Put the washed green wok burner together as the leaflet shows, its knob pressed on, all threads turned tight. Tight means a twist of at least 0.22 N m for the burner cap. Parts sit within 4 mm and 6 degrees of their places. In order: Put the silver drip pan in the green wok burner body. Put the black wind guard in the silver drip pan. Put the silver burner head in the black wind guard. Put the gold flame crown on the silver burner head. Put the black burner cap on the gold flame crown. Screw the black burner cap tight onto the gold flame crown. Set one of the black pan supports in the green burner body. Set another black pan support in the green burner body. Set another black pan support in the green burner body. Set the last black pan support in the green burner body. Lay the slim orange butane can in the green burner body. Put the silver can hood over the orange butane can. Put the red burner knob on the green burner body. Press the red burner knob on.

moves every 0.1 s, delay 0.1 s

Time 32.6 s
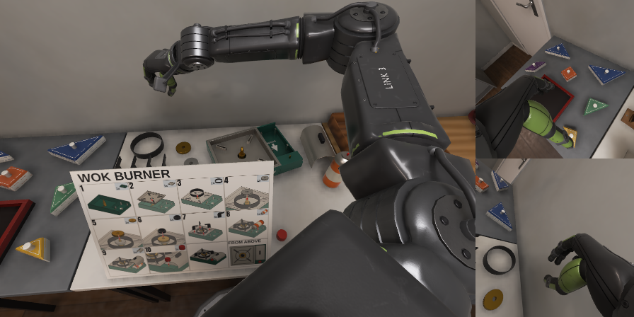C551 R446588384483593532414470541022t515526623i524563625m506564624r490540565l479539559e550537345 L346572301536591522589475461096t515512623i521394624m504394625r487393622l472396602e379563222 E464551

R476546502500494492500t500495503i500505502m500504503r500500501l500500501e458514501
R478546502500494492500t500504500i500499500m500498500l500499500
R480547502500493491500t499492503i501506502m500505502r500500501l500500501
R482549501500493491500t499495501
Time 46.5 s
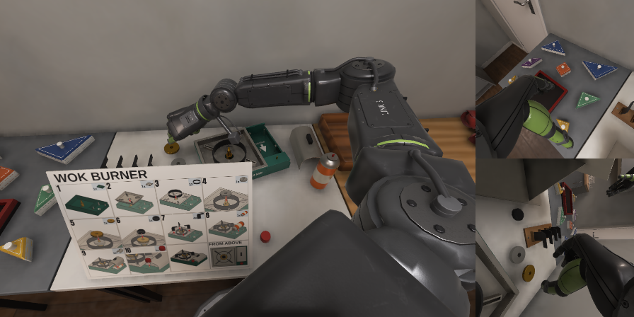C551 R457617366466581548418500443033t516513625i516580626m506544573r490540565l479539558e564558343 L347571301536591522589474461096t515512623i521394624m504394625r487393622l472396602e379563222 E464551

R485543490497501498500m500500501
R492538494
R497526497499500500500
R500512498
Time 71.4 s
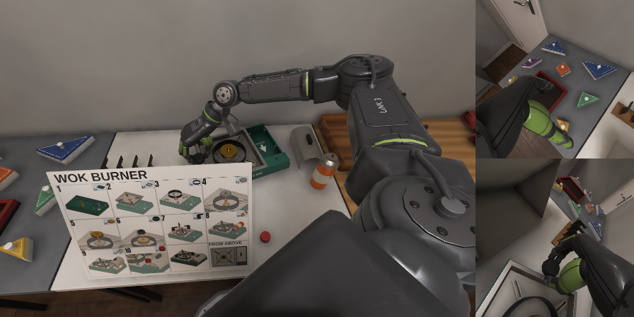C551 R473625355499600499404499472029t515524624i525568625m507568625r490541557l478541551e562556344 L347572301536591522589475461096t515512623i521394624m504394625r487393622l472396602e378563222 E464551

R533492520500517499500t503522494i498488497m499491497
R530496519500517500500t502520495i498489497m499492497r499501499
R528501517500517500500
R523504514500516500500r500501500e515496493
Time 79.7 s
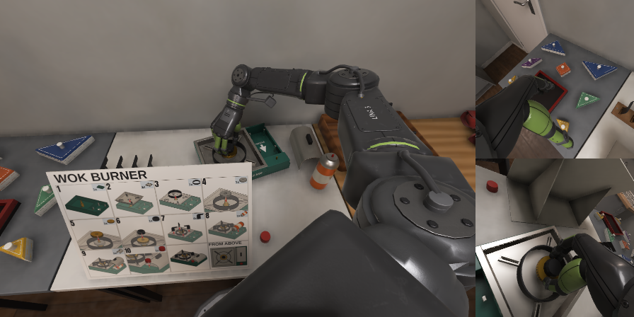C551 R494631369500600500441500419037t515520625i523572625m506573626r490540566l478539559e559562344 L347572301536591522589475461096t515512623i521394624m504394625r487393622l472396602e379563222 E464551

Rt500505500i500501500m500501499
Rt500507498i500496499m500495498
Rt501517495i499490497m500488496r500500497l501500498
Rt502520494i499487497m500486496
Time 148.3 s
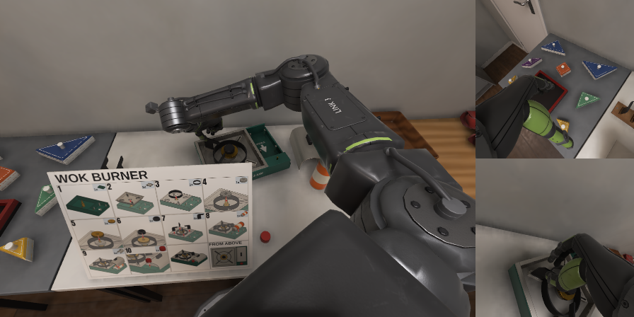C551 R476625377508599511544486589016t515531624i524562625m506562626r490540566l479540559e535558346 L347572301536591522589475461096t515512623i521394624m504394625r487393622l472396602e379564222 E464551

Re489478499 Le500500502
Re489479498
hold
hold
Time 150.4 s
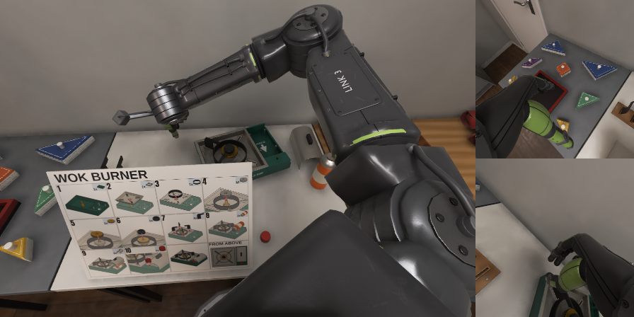C551 R451611368498599512467488594020t515529624i524564625m506564626r490540566l479540559e533537344 L347571301536591522589475461096t515512623i521394624m504394625r487393622l472396602e379563222 E464551

R471498489500482500500
R471500489500482501500
R471501489500482501500
R472501490500482500500e484504497
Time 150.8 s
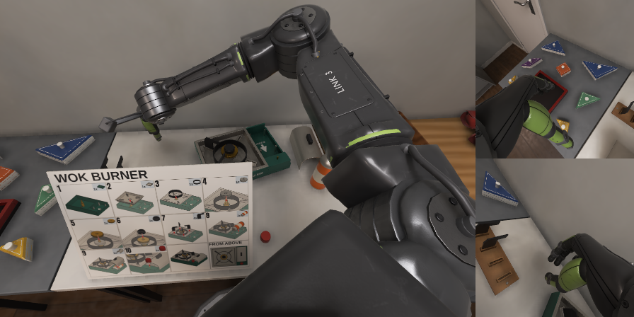C551 R438611364495599510442488581020t515529624i524564625m506564626r490540566l479540559e527538344 L347571301536591522589475461096t515512623i521394624m504394625r487393622l472396602e379563222 E464551

R473502490500481500500e483502496
R474504490500481500500
R474505491500482501500
R475506491499482501500
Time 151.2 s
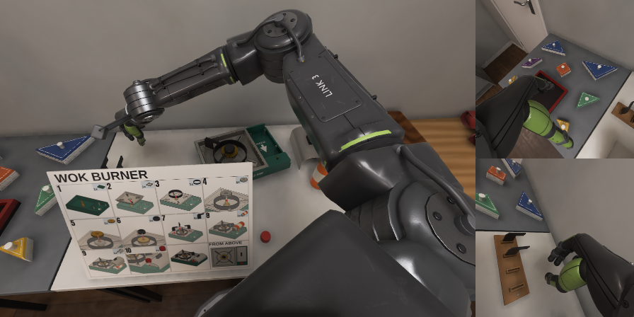C551 R425613359493599508422489561020t515529624i524564625m506564626r490540566l479540559e521539342 L347572301536591522589475461096t515512623i521394624m504394625r487393622l472396602e379563222 E464551

R477507492499482500500
R479509492500482500500
R481509493501481501500
R484511494501481500500
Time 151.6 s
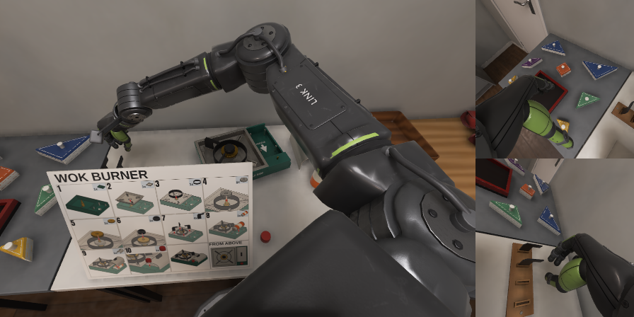C551 R414616356491599505408490538020t515529624i524564625m506564626r490540566l479540559e513543340 L347572301536591522589475461096t515512623i521394624m504394625r487393622l472396602e379563222 E464551

R485512495500482500500
R488514495500482500500
R491515496500482500500
R495513497501484500500
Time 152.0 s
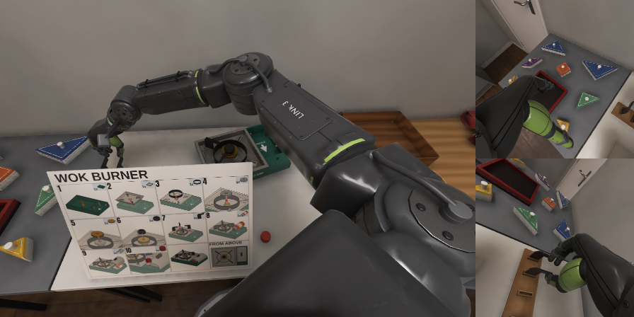C551 R406622353490599502401490512020t515529624i524564625m506564626r490540566l479540559e508555338 L347571301536591522589475461096t515512623i521394624m504394625r487393622l472396602e379563222 E464551

R498509498501488500500
R500504499
R502500499500498501500
hold
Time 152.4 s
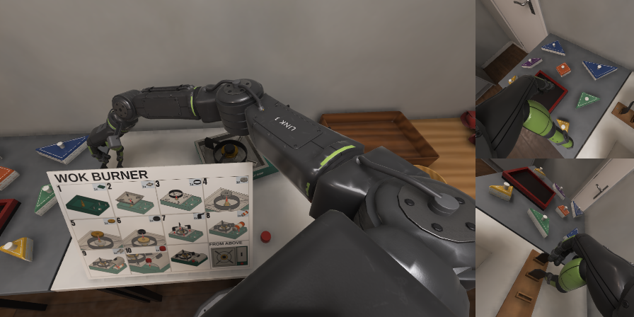C551 R404627353490600500401490495020t515529624i524564625m506564626r490540566l479540559e504564334 L347571301536591522589474461096t515512623i521394624m504394625r487393622l472396602e379563222 E464551

hold
hold
hold
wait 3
R502506500
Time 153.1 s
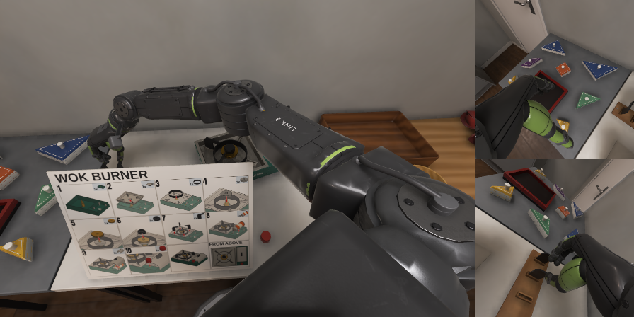C551 R405627352489599500401489494020t515529624i524564625m506564626r490540566l479540559e504564335 L347572301536591522589474461096t515512623i521394624m504394625r487393622l472396602e379563222 E464551

R502515500499499500500
R501519499
R501518499499499500500
R501514500
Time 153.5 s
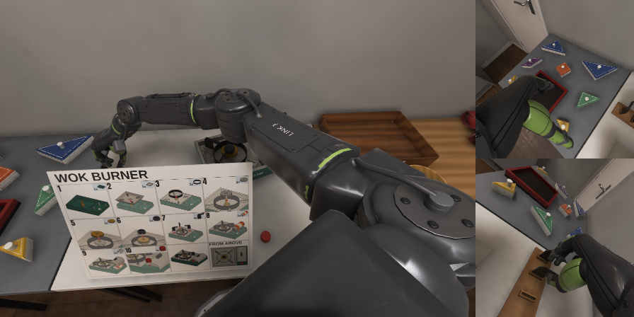C551 R404632352490599499401490493020t515529624i524564625m506564626r490540566l479540559e502568333 L347571301536591522589475461096t515512623i521394624m504394625r487393622l472396602e379563222 E464551

R502511499
R502505499
hold
hold
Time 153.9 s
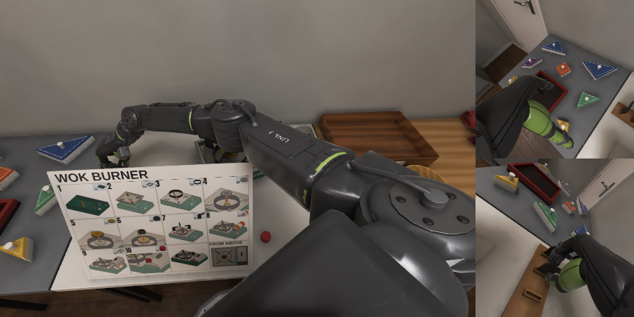C551 R404638353490599498401490493020t515529624i524564625m506564626r490540566l479540559e501572330 L347571301536591522589474461096t515512623i521394624m504394625r487393622l472396602e379563222 E464551

Rt500505500i500495500m500494500
hold
Rt500505500i500494500m500494500
Rt500504500i500494500m500494500
Rt500504500i500494500m500494500
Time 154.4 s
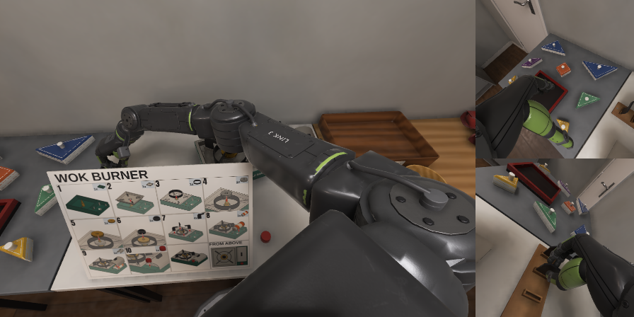C551 R404638353490599498401490493010t515534624i524559626m506558626r490540566l479540559e501572330 L347571301536591522589474461096t515512623i521394624m504394625r487393622l472396602e379563222 E464551

Rt500504500i500494499m500494499
Rt500504500i500495499m500496499
Rt501508497i499496498m499495497
Rt503527488i496488495m499487493r500500498l500500498
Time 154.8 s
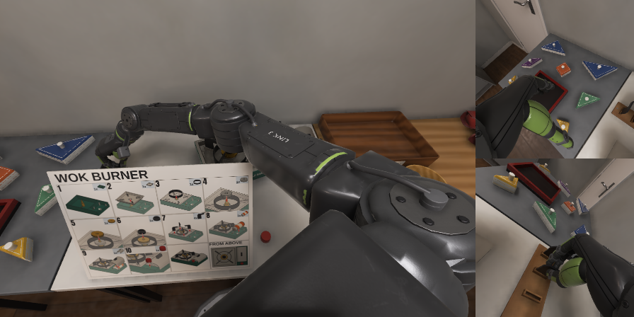C551 R404638353490599498401490493002t515536625i524553625m507553626r490540566l479540559e501572330 L347571301536591522589474461096t515512623i521394624m504394625r487393622l472396602e379563222 E464551

Rt506541475i494480490m498480487r500500497
R502497499t507544470i494477487m497478485l500500497
R502487499t507544471i494476487m495477485r500500497
R504475498r500500497l501501498e506484508
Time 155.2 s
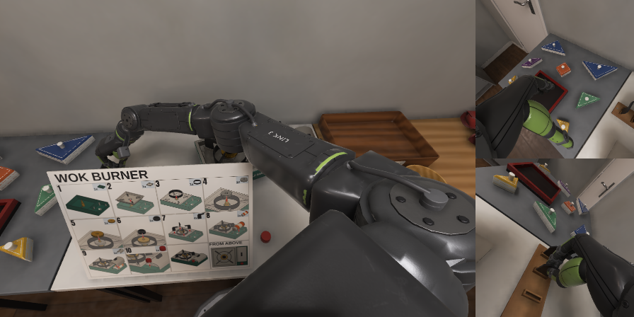C551 R404638353490599498401490493000t515540623i524552625m507552625r490540563l479540557e501572330 L347572301536591522589474461096t515512623i521394624m504394625r487393622l472396602e379563222 E464551

R514467488500496500500l501501498e518475518
R526465477500492500500r500500497l501501498
R538468475500489500500
R545472478499487500500r500501497l500500498
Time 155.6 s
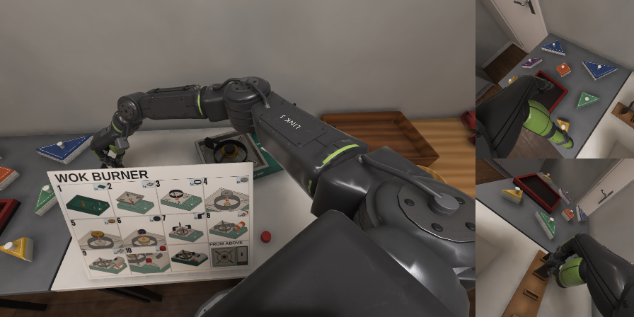C551 R409625348490599498401489487000t515540623i524552625m506552625r490540560l479541554e510562338 L347572301536591522589474461096t515512623i521394624m504394625r487393622l472396602e379563222 E464551

R549477483499486499500
R552480488500486499500r500501498l500500498e544493511
R554484492500486500500e544494508
R555487494499485500500
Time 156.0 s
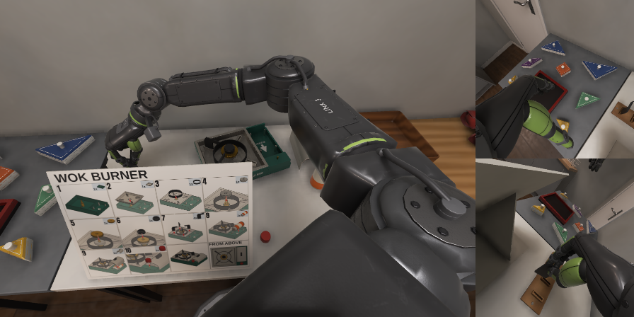C551 R429615341491599496406490468000t515540623i524552625m506552625r490541557l479541552e530556345 L347571301536591522589474461096t515512623i521394624m504394625r487393622l472396602e379563222 E464551

R556490497499485499500r499501499l500501499
R557493499499485499500
R556495502500485500500
R556497504500485500500e536501495
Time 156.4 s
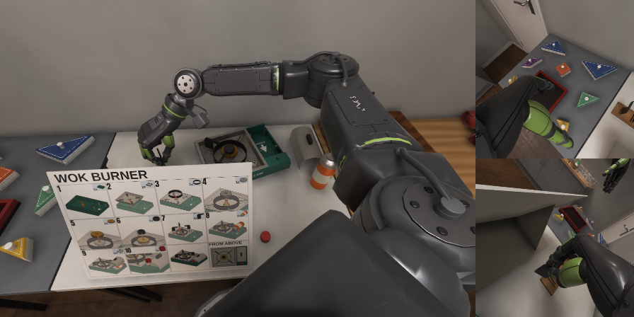C551 R453611339492599494415490449000t515540623i524552625m506552625r490542556l478542551e550557346 L347572301536591522589474461096t515512623i521394624m504394625r487393622l472396602e379563222 E464551

R556499506499485499500e535498493
R556501508499485499500
R555502511500485500500
R555506513500485499500
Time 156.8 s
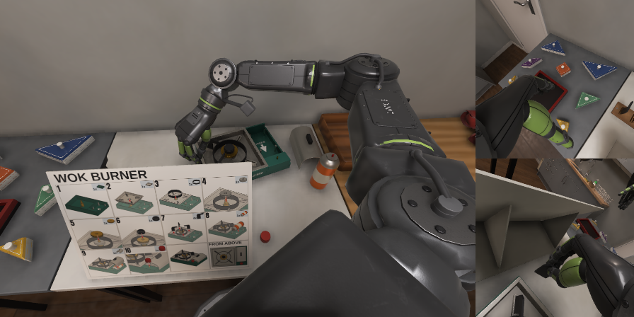C551 R476611342493599492428489432000t515540623i524552625m506552625r490542556l478542551e566557343 L347571301536591522589475461096t515512623i521394624m504394625r487393622l472396602e378563222 E464551

R553508516500485499500
R551511520500485499500
R546515525500485500500e504503498
R540519528500485500500e495503502
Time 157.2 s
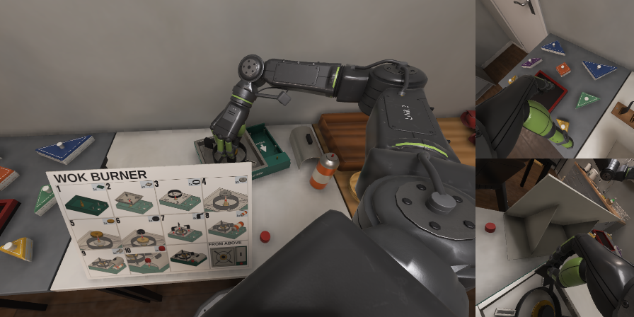C551 R499614349495599491444490418000t515540623i524552625m506552625r490542556l478542551e575558339 L346571301536591522589475461096t515512623i521394624m504394625r487393622l472396602e378563222 E464551

R529518527500488499500e488505505
R517516523500492499500e484506506
R507509513
hold
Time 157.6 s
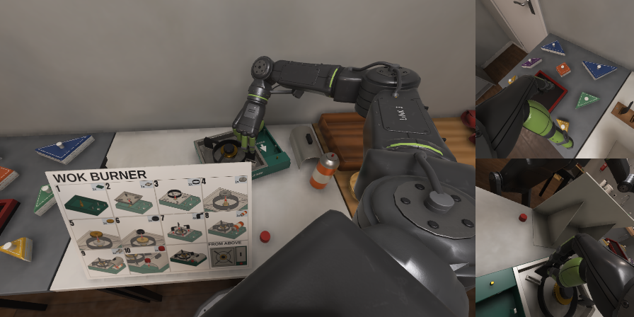C551 R511622360496599490459489409000t515540623i524552625m506552625r490542556l478542551e572560340 L346571301536591522589475461096t515512623i521394624m504394625r487393622l472396602e378563222 E464551

hold
hold
hold
R500499500500499500500
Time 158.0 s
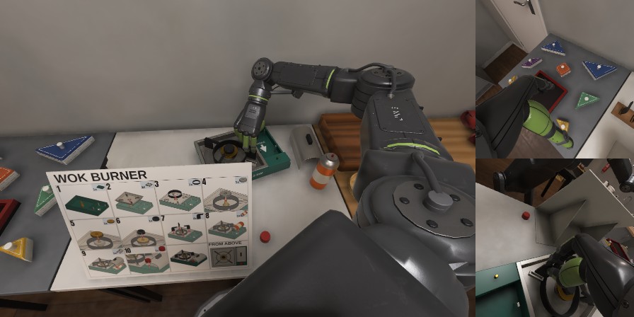C551 R512623361497599490460489409000t515540623i524552625m506552625r490542556l478542551e572560340 L346571301536591522589475461096t515512623i521394624m504394625r487393622l472396602e378563222 E464551

R500502500
R500506499498499500500
R500508499
R500508499
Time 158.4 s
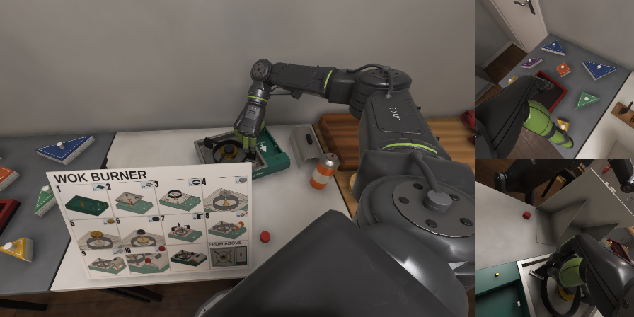C551 R512625361497599489461488409000t515540623i524552625m506552625r490542556l478542551e571561341 L346572301536591522589475461096t515512623i521394624m504394625r487393622l472396602e378563222 E464551

R500507499
R500506498
R500505499500502500500
R500505499500506500500
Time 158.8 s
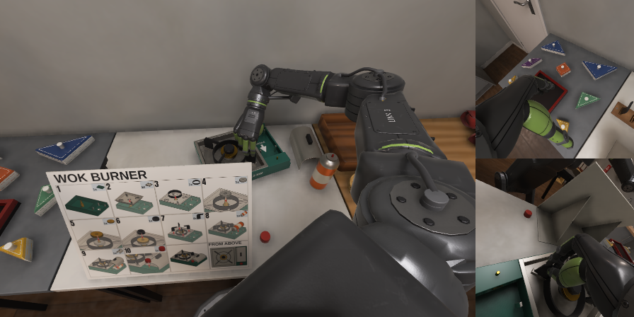C551 R512628361497599488461488409000t515540623i524552625m506552625r490542556l478542551e569563341 L346571301536591522589475461096t515512623i521394624m504394625r487393622l472396602e378563222 E464551

R501503499500506500500
R501501499500503500500
hold
hold
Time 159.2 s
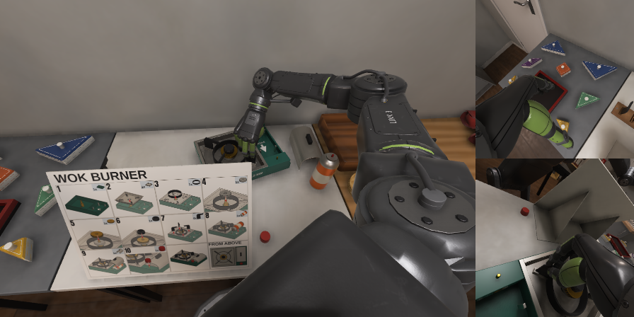C551 R512630361496599488455487411000t515540623i524552625m506552625r490542556l478542551e571563340 L346571301536591522589475461096t515512623i521394624m504394625r487393622l472396602e378563222 E464551

hold
Rt503524489i497488494m499487493
Rt499500500i500499500m500499500
Rt500498500i500502500m500502500
Rt500497500i500504500m498504500
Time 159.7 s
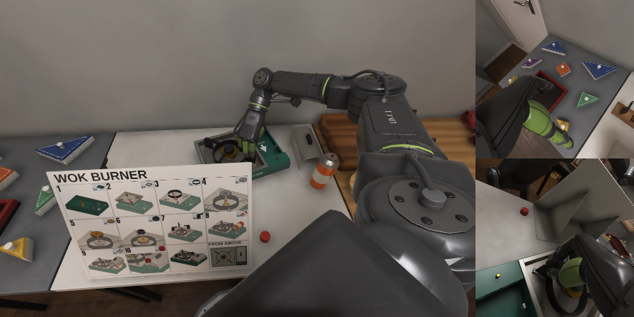C551 R512630361496599488455487412000t515538624i524552625m508553626r490542556l478542551e571563340 L346572301536591522589475461096t515512623i521394624m504394625r487393622l472396602e378563222 E464551

Rt500493500i500510500m499510499r500499502l500499501
Rt500492500i500511499m499510499r501497503l501497503
Rt500496500i499506500m500506500r500499506l500499504
Rr500500504l500499503
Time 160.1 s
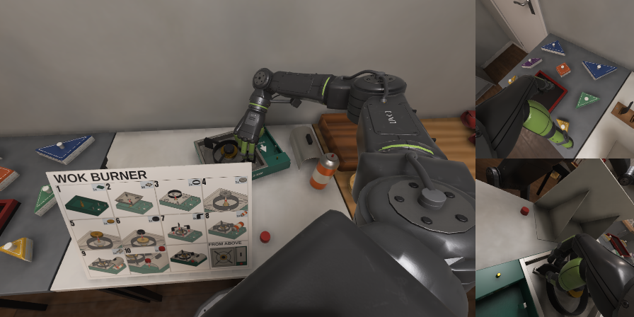C551 R512630361497599488455487412017t515531624i524562625m506563625r490540559l478540553e571563340 L346571301536591522589475461096t515512623i521394624m504394625r487393622l472396602e378563222 E464551

Ri500499501r500500503l500501504
Rm500499500r500500502l501499504
Rt500500501r500500502l501499504
Rr500500502
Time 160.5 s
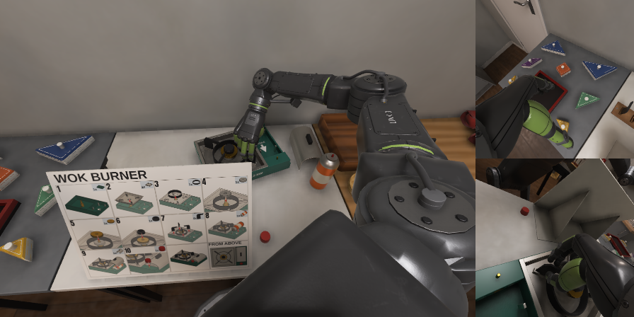C551 R512630361497599488455487411017t515531624i524562626m506563625r490540563l478539558e571563340 L346571301536591522589475461096t515512623i521394624m504394625r487393622l472396602e378563222 E464551

Rr500500502
Rr500500502
hold
R499499498
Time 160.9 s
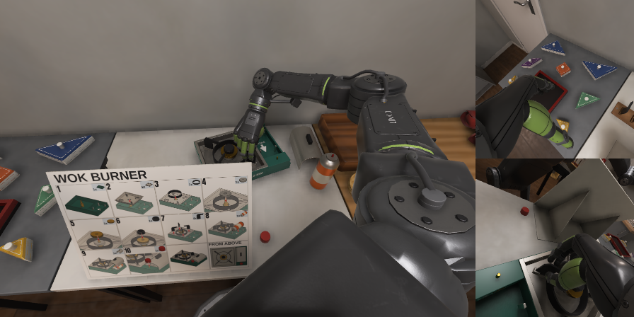C551 R512630361497599488455487411016t515531625i524562626m506562625r490540565l479539560e571563340 L346571301536591522589475461096t515512623i521394624m504394625r487393622l472396602e378563222 E464551

hold
hold
hold
R500488499 L498494490
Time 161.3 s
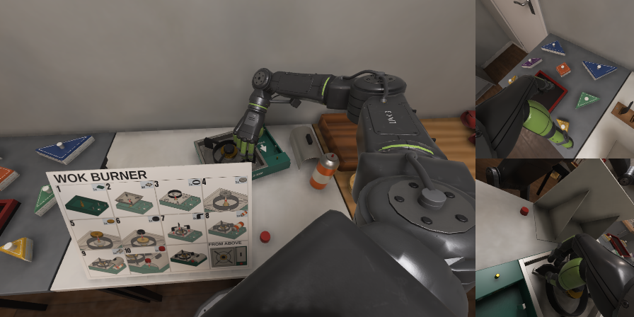C551 R512630361497599488455487411016t515531625i524562626m506562625r490540566l479539560e570563340 L346571301536591522589475461096t515512623i521394624m504394625r487393622l472396602e378563222 E464551

R498476498501500501500 L494489480
R489469493504500507500 L489487468
R479468487508500513500 L486490458
R471469484510500515500e514490495 L485497453
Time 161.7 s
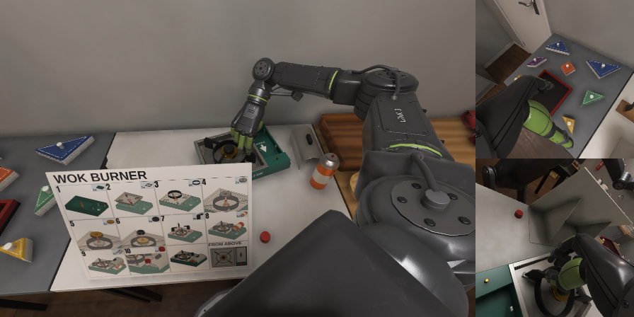C551 R508620359490599492456488411016t515531625i524562626m506562625r490540566l479539560e573561339 L343568291535591522589475461096t515512623i521394624m504394625r487393622l472396602e377562216 E464551

R466472483510500516500e510492496 L485503454
R464477482510500517500e507496497 L488509463
R464481483510500517500 L492511475
R464486483510500517500 L496507488
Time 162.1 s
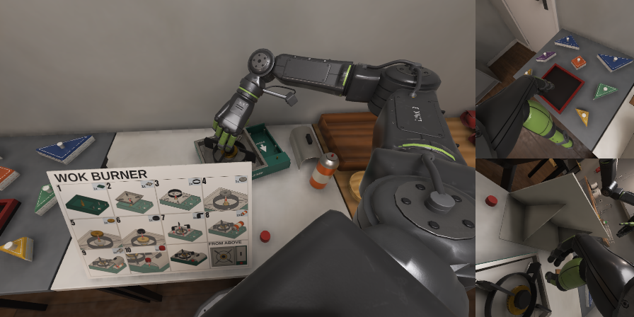C551 R492609353466594507459492409016t515531625i524562626m506562625r490540566l479539560e579557338 L337570275536591522589475461096t515512623i521394624m504394625r487393622l472396602e376564202 E464551

R466492484510500517500 L500501496
R470500485510500517500
R473504486510500516500
R480508489508500513500
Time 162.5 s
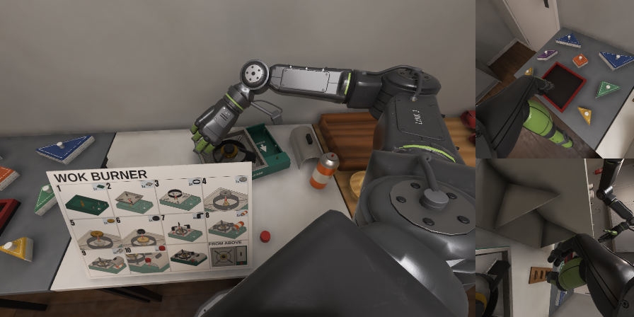C551 R476607347445581521460496409016t515531625i524562626m506562625r490540566l479539560e580559337 L337571272536591522589475461096t515512623i521394624m504394625r487393622l472396602e376565199 E464551

R488509493506500510500
R495506497504500506500
L501499500
hold
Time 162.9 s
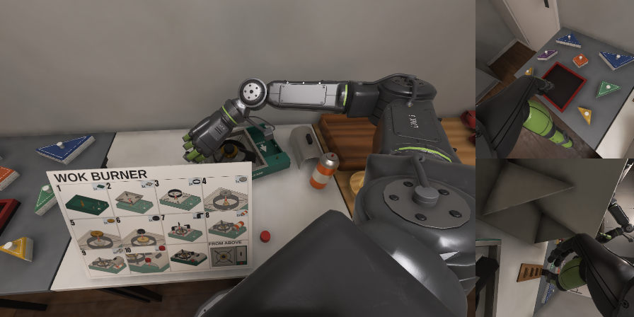C551 R471609345435571527460499408016t515531625i524562626m506562625r490540566l479539560e581562336 L337571272536591522589475461096t515512623i521394624m504394625r487393622l472396602e376565199 E464551

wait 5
R502500500
hold
hold
hold
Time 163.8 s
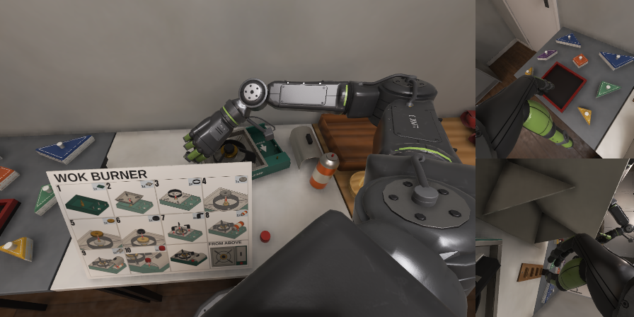C551 R471609345435572527460498408016t515531625i524562626m506562625r490540566l479539560e581563336 L337571273536591522589475461096t515512623i521394624m504394625r487393622l472396602e376565199 E464551

Le499496499
Le499490492
Le498483489
Le499483488
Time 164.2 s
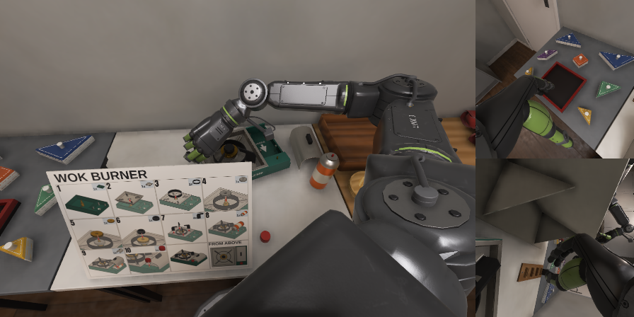C551 R471610345435572527460498408016t515531625i524562626m506562625r490540566l479539560e581563336 L337571273536591522589475461096t515512623i521394624m504394625r487393622l472396602e376563197 E464551

L501499499500500500500e499484491
Le500485491
L501499499e500486492
Le500486493
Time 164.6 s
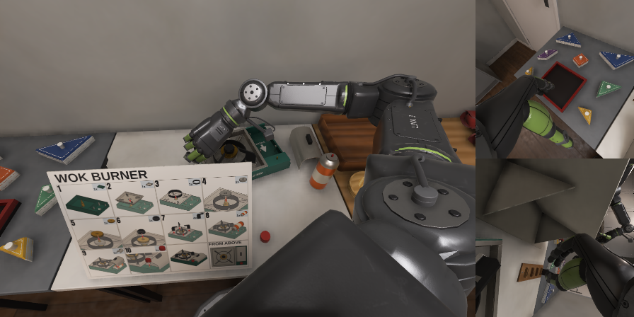C551 R471610345436572527460498408016t515531625i524562626m506562625r490540566l479539560e581563336 L336572273536591522589475461096t515512623i521394624m504394625r487393622l472396602e376556193 E464551

Re500500500 Le500486495
Re500499500 Le501485495
Re500500500 Le501486496
L502499499e501487497
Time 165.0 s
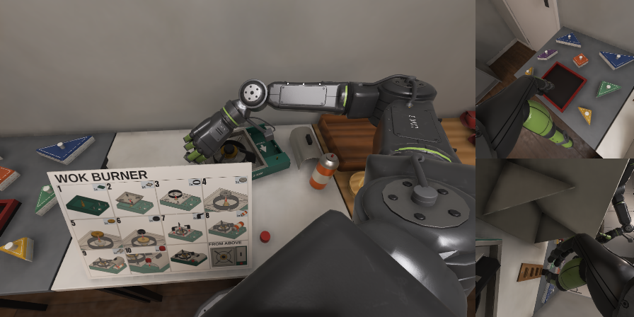C551 R471610345436572527460498408016t515531625i524562626m506562625r490540566l479539560e581563336 L336572273535591522589475461096t515512623i521394624m504394625r487393622l472396602e376550189 E464551

Le501487497
L501499499500500500500e501486499
Re499497501 Le501487500
R501499499
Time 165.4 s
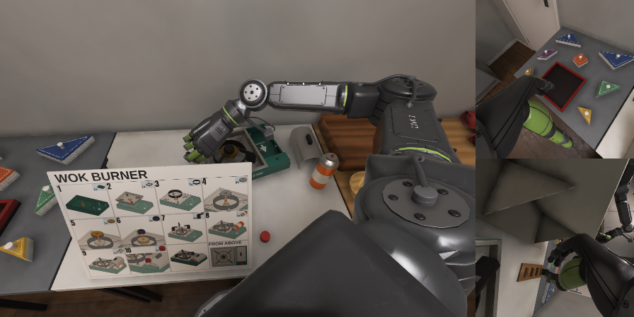C551 R471610345436572527460498408016t515531625i524562626m506562625r490540566l479539560e581562336 L336571273536591522589475461096t515512623i521394624m504394625r487393622l472396602e377543187 E464551

hold
hold
hold
hold
B500500496
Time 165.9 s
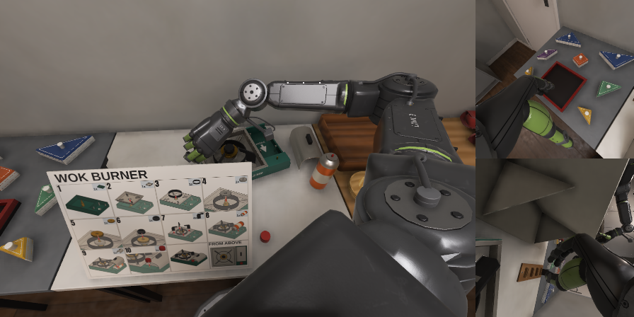C551 R471610345436572527460498408016t515531625i524562626m506562625r490540566l479539560e581562336 L336572273536591522589475461096t515512623i521394624m504394625r487393622l472396602e377542187 E464551

B500501488
B500503477
B500504466
B501505455
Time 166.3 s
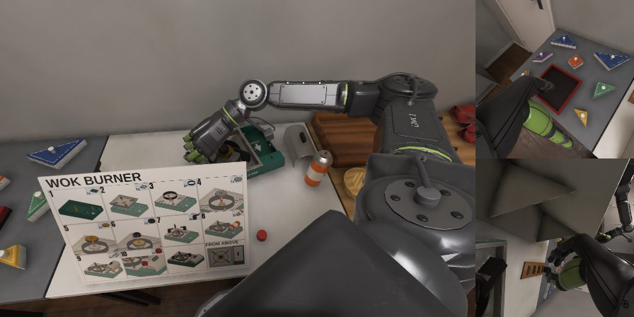C551 R471610345436572527460498408016t515531625i524562626m506562625r490540566l479539560e579562337 L336571273536591522589475461096t515512623i521394624m504394625r487393622l472396602e377542185 E464551

B501505447
B501506439
B501507433
B502508427
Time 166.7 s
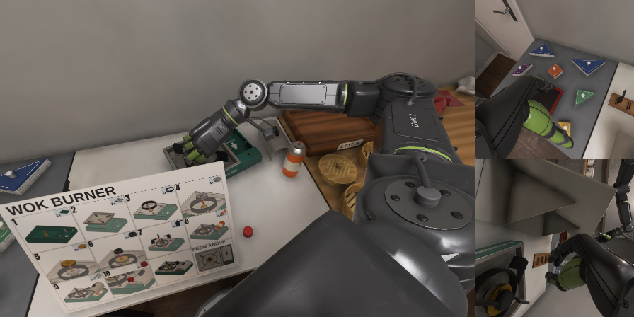C551 R471610345436572527460498408016t515531625i524562626m506562625r490540566l479539560e578562338 L336572273536591522589475461096t515512623i521394624m504394625r487393622l472396602e378542184 E464551

B502508424
B501508422
B501508422
B502508423
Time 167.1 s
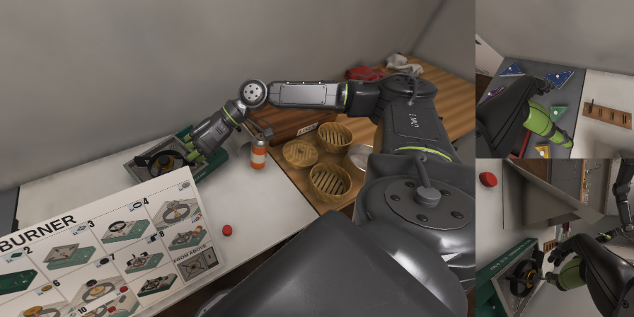C551 R471610345436572527460498408016t515531625i524562626m506562625r490540566l479539560e578562339 L336572273536591522589475461096t515512623i521394624m504394625r487393622l472396602e379542184 E464551

B502508426
B501507430
B501507436
B501506443
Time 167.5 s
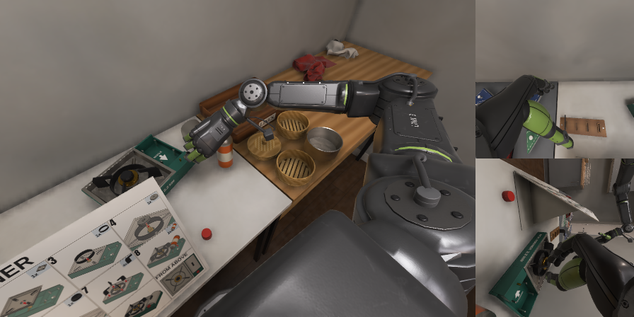C551 R471610345436572527460498408016t515531625i524562626m506562625r490540566l479539560e578562338 L336572273536591522589475461096t515512623i521394624m504394625r487393622l472396602e378542184 E464551

B501505452
B500504461
B500503471
B500502482
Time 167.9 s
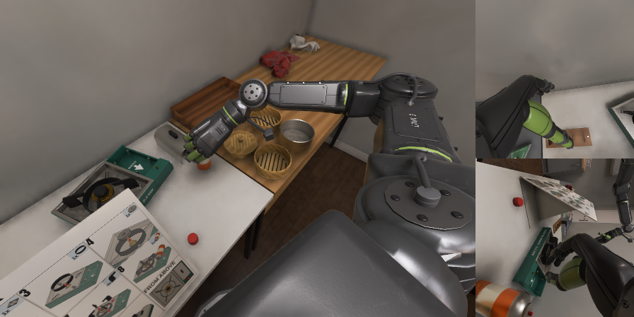C551 R471610345435572527460498408016t515531625i524562626m506562625r490540566l479539560e580562337 L336572273536591522589475461096t515512623i521394624m504394625r487393622l472396602e378542186 E464551

hold
hold
hold
hold
